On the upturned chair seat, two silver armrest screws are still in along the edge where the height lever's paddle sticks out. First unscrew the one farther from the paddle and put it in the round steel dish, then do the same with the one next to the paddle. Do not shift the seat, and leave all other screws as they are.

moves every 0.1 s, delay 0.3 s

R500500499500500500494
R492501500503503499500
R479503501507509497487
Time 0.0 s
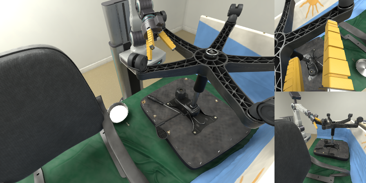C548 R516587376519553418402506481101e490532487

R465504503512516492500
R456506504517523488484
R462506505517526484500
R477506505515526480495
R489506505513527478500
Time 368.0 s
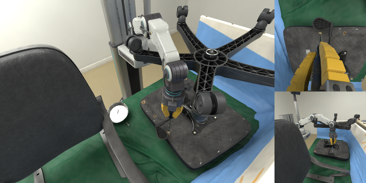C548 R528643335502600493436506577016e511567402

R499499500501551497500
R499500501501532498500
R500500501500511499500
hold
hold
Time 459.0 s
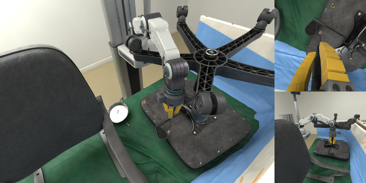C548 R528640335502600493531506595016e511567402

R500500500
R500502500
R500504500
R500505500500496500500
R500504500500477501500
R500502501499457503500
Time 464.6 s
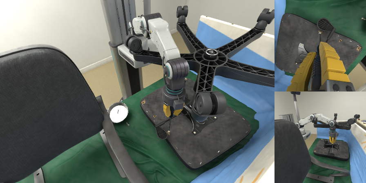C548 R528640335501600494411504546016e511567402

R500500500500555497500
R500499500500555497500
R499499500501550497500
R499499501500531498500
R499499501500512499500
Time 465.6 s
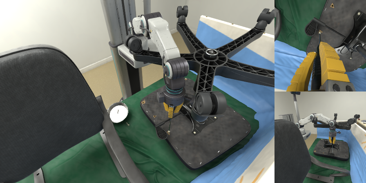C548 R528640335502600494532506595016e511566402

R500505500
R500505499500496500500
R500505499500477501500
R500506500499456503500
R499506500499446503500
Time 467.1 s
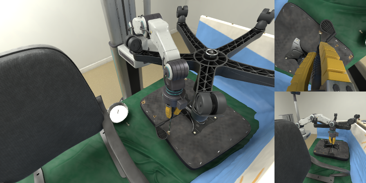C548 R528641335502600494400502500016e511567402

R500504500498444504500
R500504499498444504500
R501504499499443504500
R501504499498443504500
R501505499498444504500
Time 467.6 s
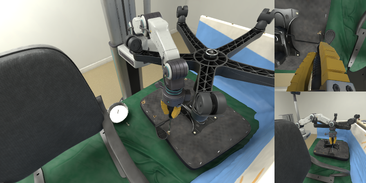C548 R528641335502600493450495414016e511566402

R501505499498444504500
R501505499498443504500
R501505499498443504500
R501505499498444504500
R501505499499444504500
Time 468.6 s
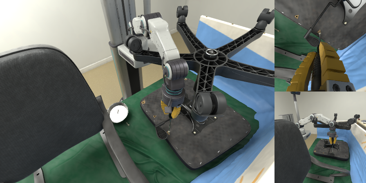C548 R528641335502600493600498493016e511567402

R501500500500505500500
R501495500500513499500
R501495500500530498500
R500496501501546497500
R499499501501553496500
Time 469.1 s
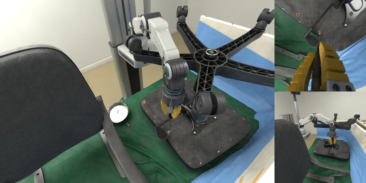C548 R528641335502600493600498494016e511566403

R499500500501554496500
R499500500501554496500
R500499500501554496500
R500499500501554496500
R500499501502554496500
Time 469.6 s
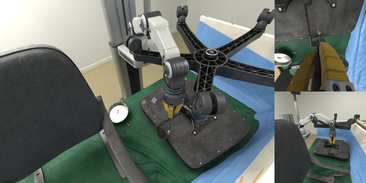C548 R528640335502600493557493418016e511565403

R499500501502554496500
R500500500501554496500
R500500500501554496500
R500499501502554496500
R499499500502554496500
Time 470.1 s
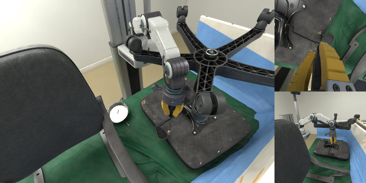C548 R528640335502600493460494409016e511566403

R499499500501555496500
R500500500501555497500
R500499500501554497500
R500500501501554497500
R500499501501554497500
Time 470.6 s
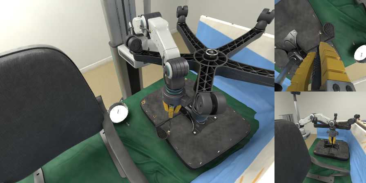C548 R528640335502600493401501487016e511566403

R500499500501554497500
R500499500501554497500
R499500500501555497500
R499499500500555497500
R499499500500554497500
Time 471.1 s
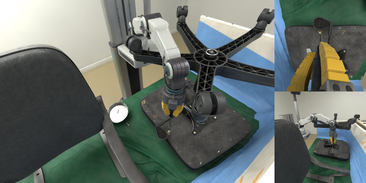C548 R528640335501600494437505577016e511567402

R500499501500550497500
R500500501500532498500
hold
R500499500500502500500
hold
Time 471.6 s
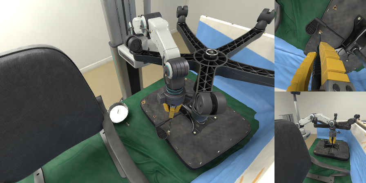C548 R528640335502600494527506596016e511566403

hold
R499502501
R498504500
R499505500
R500505500500496500500
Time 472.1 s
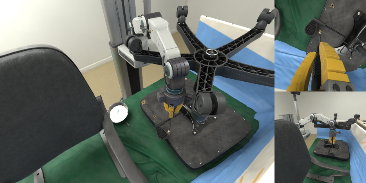C548 R528640335502600493532506595016e511566403

R499505500500477501500
R499505500500457503500
R499503500500447504500
R499503500500444504500
R499503501499443504500
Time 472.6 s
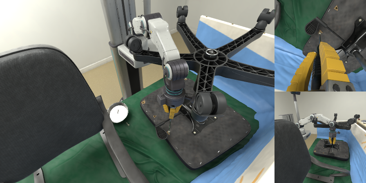C548 R528641335502600493509507599016e511567402

R499503501499443503500
R499503500499444504500
R499503500500444504500
R499503500499443504500
R499503500499443504500
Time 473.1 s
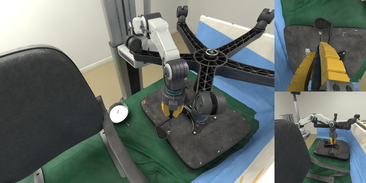C548 R528641335502600493419505558016e511567402

R499503500499444504500
R499503500499444504500
R499503500499444504500
R499503499499443504500
R499503499498443504500
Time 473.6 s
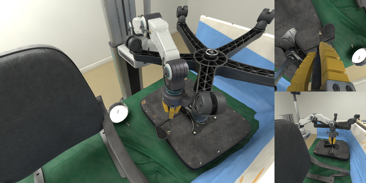C548 R528641335502600493408499460016e511567402

R499503500498444504500
R500503499498444504500
R500503499498443504500
R500503499498443504500
R500503499498444504500
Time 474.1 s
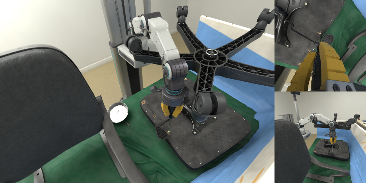C548 R528641335502600493489493401016e511566403

R500503499499444504500
R500503499499444504500
R500504500498444504500
R500504500498447504500
R500504499499466502500
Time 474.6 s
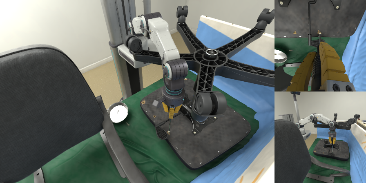C548 R528641335502600493580495441016e511566402

R500504499500487501500
hold
hold
R500499500500505500500
R500495500500514499500
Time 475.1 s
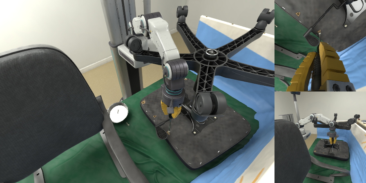C548 R528641335502600493600498497016e511566402

R500494500500530498500
R500496501501546497500
R499499501501553496500
R499500500501554496500
R499499500501554496500
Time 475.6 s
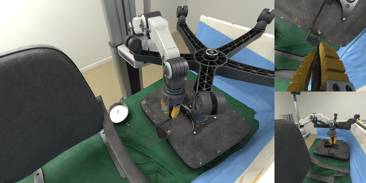C548 R528640335502600493594496465016e511565403

R500499500501554496500
R500499500501554496500
R500500501502554496500
R500500501502554496500
R500500500501554496500
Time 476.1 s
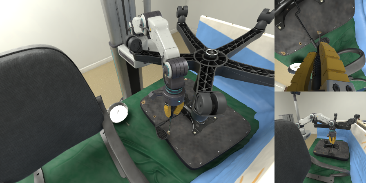C548 R528639335502600492519492402016e511565403

R499499500501554496500
R499499501502554496500
R500499501502554496500
R500500500501555496500
R500500500501555497500
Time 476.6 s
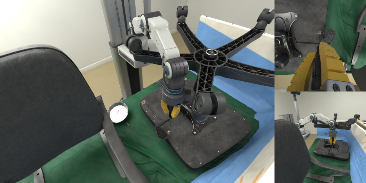C548 R528640335502600493427496432016e511565403

R499499500501554497500
R500499500501554497500
R500499500501554497500
R500500501501554497500
R499500501501555497500
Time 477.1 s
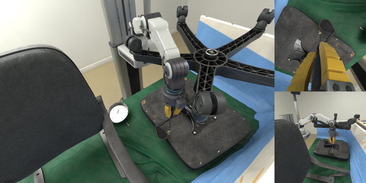C548 R528640335502600494404503527016e511566402

R499499500501555497500
R500499500500554497500
R500499500500554497500
R500499501500551497500
R499499501500532498500
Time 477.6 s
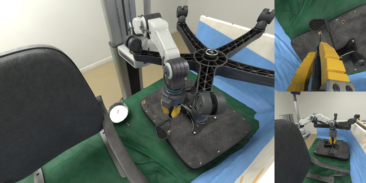C548 R528640335501600494474506596016e511567402

R500499500500511499500
hold
hold
R499501500500500500500
R499503500
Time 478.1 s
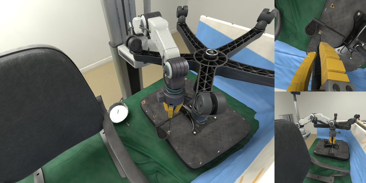C548 R528639335502600493532506595016e511566403

R500505500
R500505500500496500500
R500506500500477502500
R500506500500456503500
R500506500499446503500
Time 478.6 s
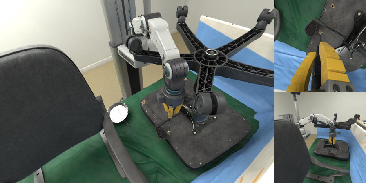C548 R528640335502600493531506595016e511567402

R500505500499444504500
R499505500500444504500
R499505500500444504500
R499505501499444504500
R499505501499444503500
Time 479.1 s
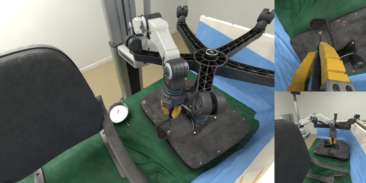C548 R528640335502600493450506586016e511567402

R499505500499444504500
R499503499499444504500
R499503500499444504500
R499503500499444504500
R500503500499443504500
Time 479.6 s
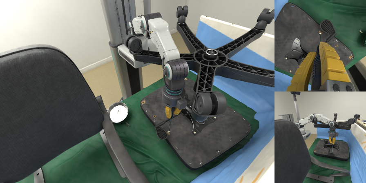C548 R528641335502600493400502500016e511567402

R500503500499443504500
R500503500498443504500
R500503500498444504500
R500503499498444504500
R500503499498443504500
